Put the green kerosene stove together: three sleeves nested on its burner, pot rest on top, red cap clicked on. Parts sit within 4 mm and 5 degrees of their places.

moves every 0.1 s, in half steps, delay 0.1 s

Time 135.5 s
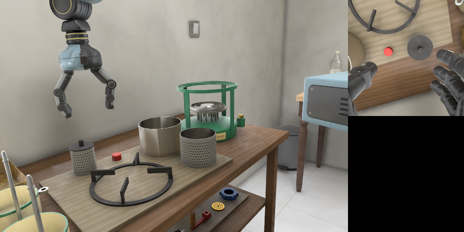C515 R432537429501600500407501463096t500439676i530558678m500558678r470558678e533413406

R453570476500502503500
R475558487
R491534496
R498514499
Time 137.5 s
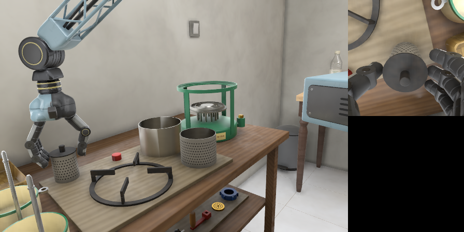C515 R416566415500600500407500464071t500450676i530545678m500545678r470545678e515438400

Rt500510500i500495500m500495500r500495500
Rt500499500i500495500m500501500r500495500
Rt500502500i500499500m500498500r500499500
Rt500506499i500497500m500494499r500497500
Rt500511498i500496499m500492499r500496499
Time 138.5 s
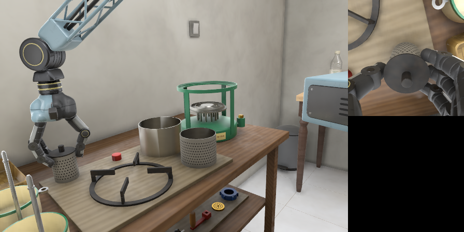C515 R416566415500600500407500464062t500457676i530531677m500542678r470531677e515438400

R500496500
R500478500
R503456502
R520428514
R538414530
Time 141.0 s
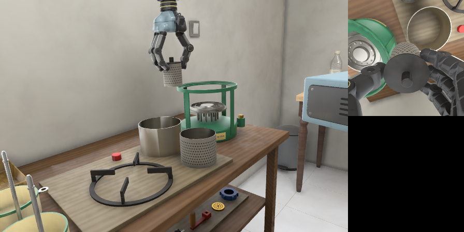C515 R500511480499600500407499464062t500457676i530531678m500542678r470531677e579386417

R590486570
R592494571
R588504570
R582512564
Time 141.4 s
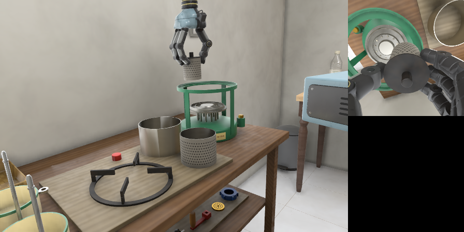C515 R519509495500600500407500464062t500457676i530531678m500542678r470531677e587384420

R563518550
R543520533
R521514515
hold
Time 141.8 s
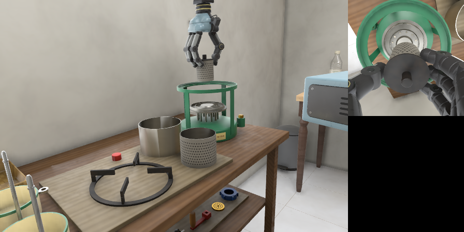C515 R531513504500600500407500464062t500457676i530531678m500542678r470531677e592386425

hold
hold
R499518502
R499540502
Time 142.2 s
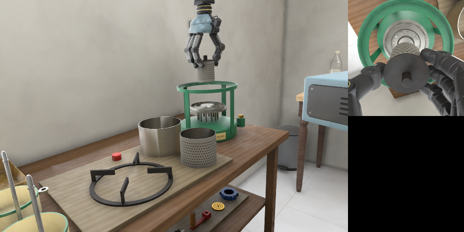C515 R531513504500600500407500464062t500457676i530531678m500542678r470531677e592386425

R500566500
R498580499
R500586497
R498578499
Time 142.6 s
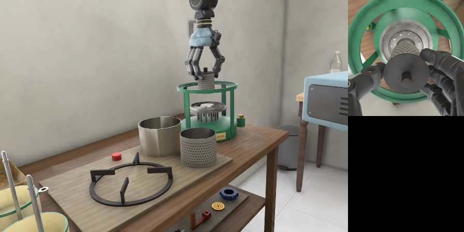C515 R531527504500600500407500464062t500457676i530531678m500542678r470531677e590390430

R500558500
R501540498
R501526498
R501520498
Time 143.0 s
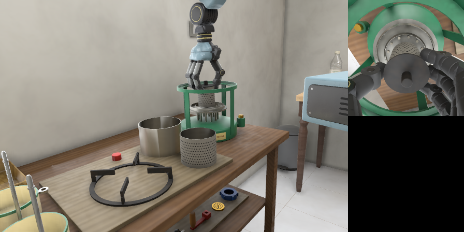C515 R531539504500600500407500464062t500457676i530531678m500542678r470531677e587395435

R502512501
hold
R500502500
hold
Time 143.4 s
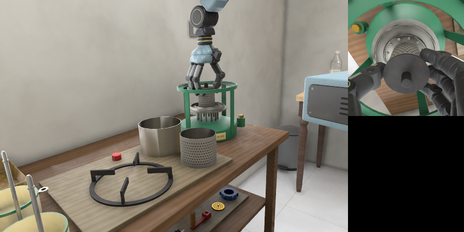C515 R531541504500600500407500464062t500457676i530531678m500542678r470531677e586396436

Rt500509499i500498499m500490498
Rt500503500i500499500m500496500r500499500
R500500500t500499500i500501500m500501500r500501500
hold
Ri500502500m500501500r500502500
Rt500499500m500501500r500502500
Rt500497500i500504500m500503500r500503500
Rt500493500i500509500m500506500r500509500
Rt500490500i500515501m500509500r500515501
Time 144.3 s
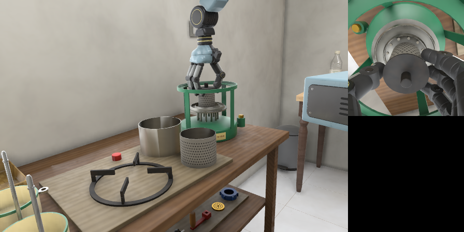C515 R531541504500600500407500464067t500454676i530533678m500545678r470533678e586396436

Rt500490500i500516501m500510500r500517501
Rt500494500i500512500m500506500r500512500
Rt500498500m500502500
R500484500t500501500m500499500
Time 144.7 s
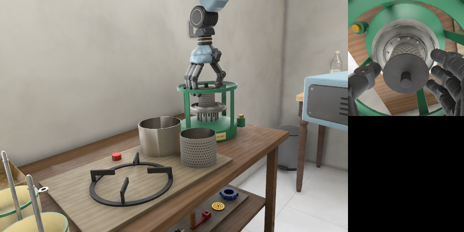C515 R531541504500600500407500464087t500444676i530550679m500555678r470550679e586396436

R500464500t500499500i500502500m500499500r500502500
R500434500t500496500i500505500m500503500r500505500
R501412496t500492500i500509500m500507500r500509500
R493404475t500490500i500511500m500510500r500511500
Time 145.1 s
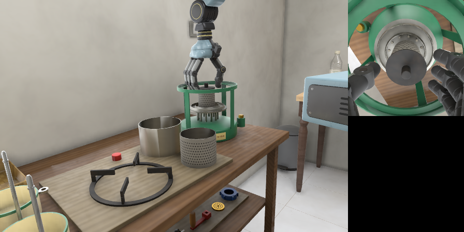C515 R531534504500600500407500464088t500443676i530554678m500555678r470554678e588393433

R487412446498502499500t500489500i500511500m500511500r500511500
R477436419t500488500i500511500m500511500r500511500
R474460403500502500500t500487500i500511500m500511500r500511500
R472488394500504500500t500488500i500510500m500510500r500510500
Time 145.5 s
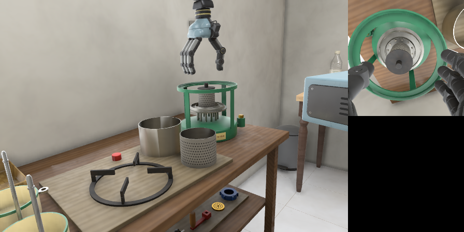C515 R528516495500600500406500465113t500431676i530567678m500567679r470567678e592384421

R472506391
R472522391498504499500t500496499m500503499
R472530394t500499499
R474536395498502499500
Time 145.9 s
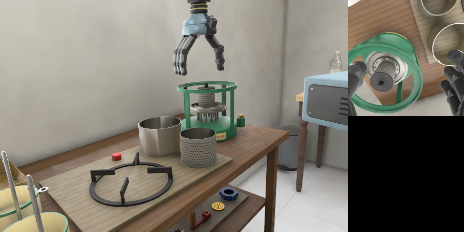C515 R522517473500600501406500467133t500421676i530577679m500577679r470577678e591378409

R474542398498504499500
R473550400
R474554403499502502500
R477562408499502502500
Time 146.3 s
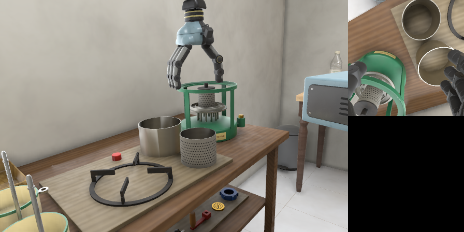C515 R517525451501600500405501469133t500421675i530577679m500577678r470577678e586377404

R478568413499504502500
R480576424
R484580437500502500500
R491572457
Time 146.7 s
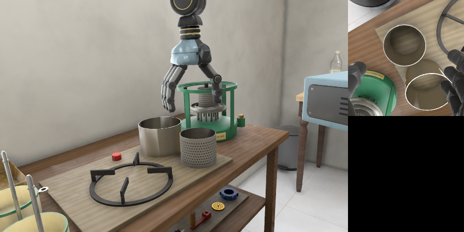C515 R512539433500600500404500472133t500421675i530577679m500577678r470577678e577380403

R495556477
R499532492
R501514498
hold
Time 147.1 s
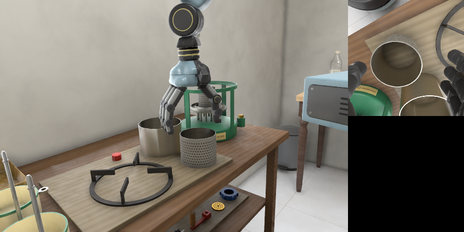C515 R510552427501600500404501472133t500421675i530577679m500577678r470577678e568385405

hold
R510500514
R520504524
R521512525
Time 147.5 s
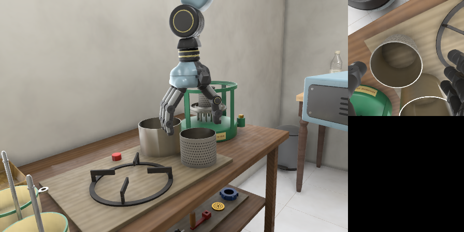C515 R511552428500600500404500472133t500421675i530577679m500577678r470577678e568385405

R516522519
R507536507
R503548502t500503500i500500499m500498500r500499499
R502544501t500506500i500496499m500494500r500496499
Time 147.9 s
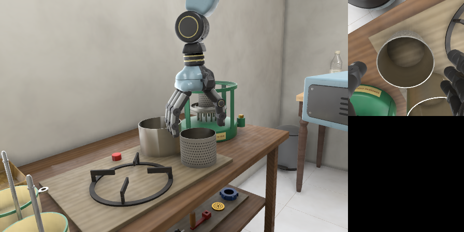C515 R514556432500600500404500472133t500421675i530577679m500577678r470577678e568387409

R500532500t500509500i500493500m500491500r500493500
R500514500t500511500i500490500m500490500r500491500
R500504500i500489500m500489500r500489500
Rt500506500i500489500m500489500r500489500
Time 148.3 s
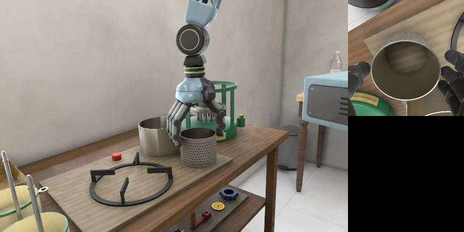C515 R514563432500600500404500472116t500429675i530570678m500568678r470570678e563391412

Rt500505500i500489500m500489500r500489500
Rt500496500i500499500m500498500r500499500
Rt500501502i500500501m500497501r500500501
Rt500507502i500499501m500495501r500499501
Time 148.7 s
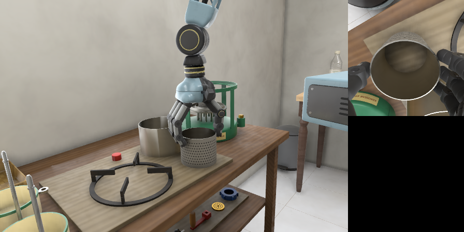C515 R514563432500600500404500472108t500432675i530558678m500563678r470558678e563391412

Rt500511501i500497500r500497500
Rt500514500i500492499m500490500r500492499
Rt500513500m500488500r500493500
Ri500494500m500486500r500493500
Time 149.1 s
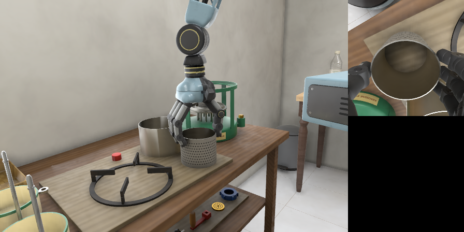C515 R514563432500600500404500472105t500434676i530556678m500563678r470557678e563391412

Rt500513500
R500496500
R500480500r500495500
R502458501500502500500
R503428507500504500500e546462469
R504408515500506500500e560454464
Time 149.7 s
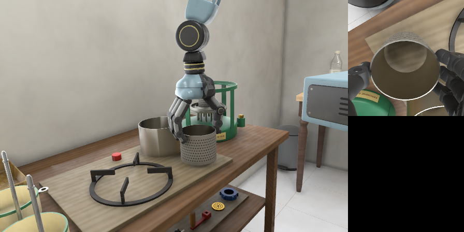C515 R514559432500600500404500472105t500434676i530556678m500562678r470556678e566389410

R504396525500510500500e567452464
R507394535500512500500e566458466
R509396543498512499500e560464467
R510398549498514499500
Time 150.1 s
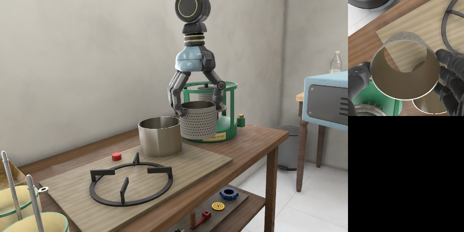C515 R515539437500600501402500478105t500434676i530556678m500562678r470556678e579379402

R511402557498514499500
R513408561500516500500
R516414568500516500500
R517422576500516500500
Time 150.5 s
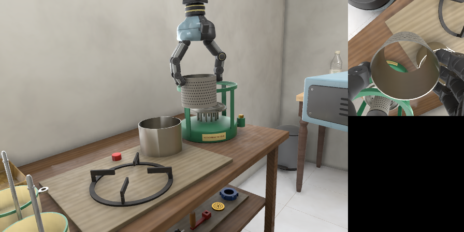C515 R517519448500600500401500489105t500434676i530556678m500562678r470556678e589374397

R519436587500516500500
R522450597500516500500
R524466603500514497500
R525480609501514498500
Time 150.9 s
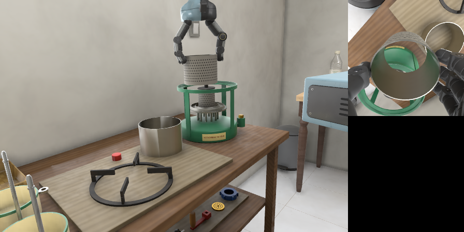C515 R522505465499600500400499500105t500434676i530556678m500562678r470556678e593373398

R525494609500514500500
R527502607500512500500
R526514602500510500500
R521522594503510500500
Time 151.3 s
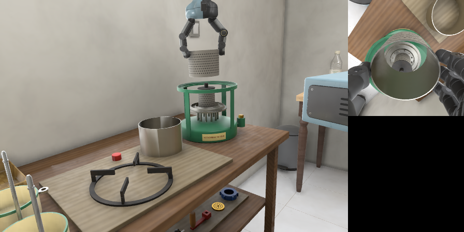C515 R527502487500600499400500510105t500434676i530556678m500562678r470556678e591378409

R518526572
R511522547502504501500
R504512522
R503504507
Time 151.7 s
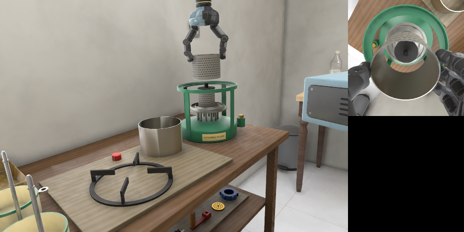C515 R531507503500600499401500515105t500434676i530556678m500562678r470556678e589384420

hold
hold
R500520500
R499544502
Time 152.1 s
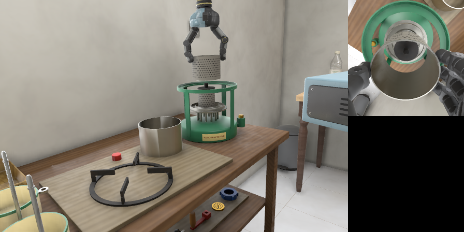C515 R531508504500600500401500515105t500434676i530556678m500562678r470556678e589384420

R499570502
R500584500
R500590500
R500584500
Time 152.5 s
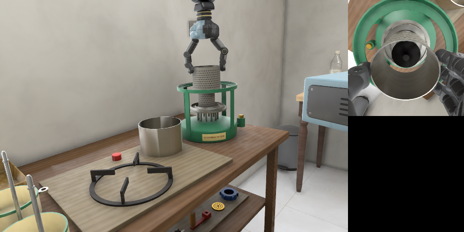C515 R531521504500600500401500515105t500434676i530556678m500562678r470556678e587388425

R501564498
R501542498
R500528500
R500522500
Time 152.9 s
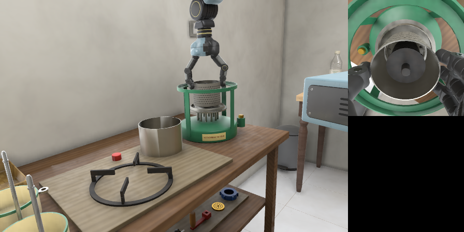C515 R531535504500600500401500515105t500434676i530556678m500562678r470556678e583393431

R500512500
hold
hold
hold
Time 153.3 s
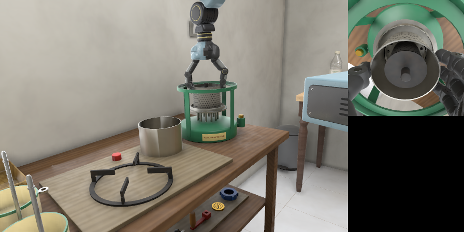C515 R531538504500600500401500515105t500433676i530556678m500562678r470556678e583394432

Rt500506500i500498500m500494500r500497500
Rt500500499i500499500m500500501r500499500
Rt500499500i500501500m500501500r500501500
hold
Rt500500501i500502500m500501500r500502500
Ri500502500m500501500r500502500
Rt500496500i500506500m500505500r500506500
Rt500494500i500511500m500508500r500511500
Rt500493500i500513500m500510500r500513500
